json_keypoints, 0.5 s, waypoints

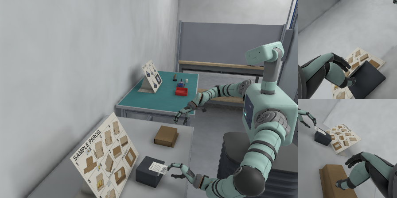R 441 -119 134, 23 27 -94, 77 53 34, 49, tips 13 8 105, 18 71 105, 4 70 105. L 440 280 76, 86 -18 -47, -46 10 -88, 28, tips 12 -19 104, 18 -60 105, 3 -59 106. Base. Camera 379 1088 787, 20 -90 -38, -97 -23 2
{"right": {"points": [413.3, -150.8, 246.8, 413.9, -137.3, 122.6, 467.6, -100.3, 146.3], "thumb": [12.8, 8.4, 104.8], "index": [18.0, 70.6, 105.4], "middle": [3.8, 70.2, 105.3]}, "left": {"points": [336.7, 301.7, 133.1, 429.1, 282.2, 55.3, 451.1, 277.5, 97.3], "thumb": [12.2, -19.2, 104.2], "index": [17.5, -59.6, 105.3], "middle": [3.1, -59.4, 105.6]}, "base": [0.0, 0.0, 0.000]}

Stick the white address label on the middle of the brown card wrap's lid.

{"right": {"points": [412.6, -150.8, 246.8, 413.7, -137.6, 122.5, 467.4, -99.9, 146.6], "thumb": [12.9, 8.1, 104.8], "index": [18.0, 71.1, 105.4], "middle": [3.8, 70.3, 105.3]}, "left": {"points": [364.0, 296.8, 133.6, 456.8, 277.6, 56.1, 478.8, 272.8, 98.5], "thumb": [12.3, -19.0, 104.3], "index": [17.5, -59.8, 105.3], "middle": [3.1, -58.7, 105.2]}}
